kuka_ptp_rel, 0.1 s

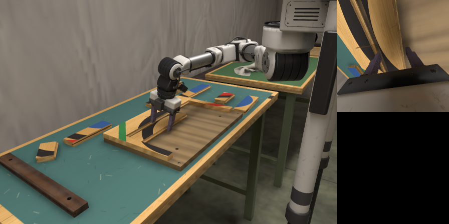R joints 54 86 -96 132 -110 86 -11, 635 75 44, 22 0 -98, -98 0 -22, 68. Torso joints 686. Base. Camera 46 816 488, 55 -74 -39, -81 -59 -3

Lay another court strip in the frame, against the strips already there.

PTP_REL {A1 -0.39, A2 0.09, A3 0.03, A4 -0.70, A5 -0.18, A6 -0.13, A7 -0.26}
